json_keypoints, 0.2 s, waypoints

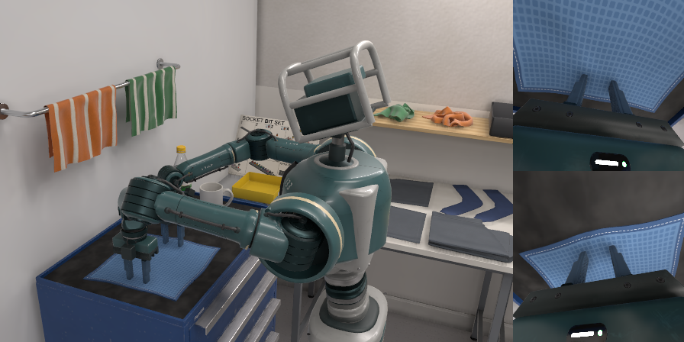R 532 -99 177, 0 1 -100, -100 -4 0, 40. L 523 102 173, -1 0 -100, -100 -4 1, 40. Base. Camera -206 1105 973, 34 -86 -37, -93 -37 2
{"right": {"points": [532.0, -100.1, 297.0, 561.6, -98.1, 176.9, 501.8, -100.4, 177.0]}, "left": {"points": [524.1, 102.5, 293.4, 493.3, 101.1, 173.6, 553.3, 103.3, 173.2]}, "base": [0.0, 0.0, 0.000]}

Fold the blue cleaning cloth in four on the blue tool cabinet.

{"right": {"points": [531.9, -99.1, 291.9, 561.4, -97.8, 171.8, 501.7, -100.6, 172.0]}, "left": {"points": [523.7, 100.6, 287.3, 492.6, 100.1, 167.5, 552.8, 102.9, 167.1]}, "base": [0.0, 0.2, 0.000]}
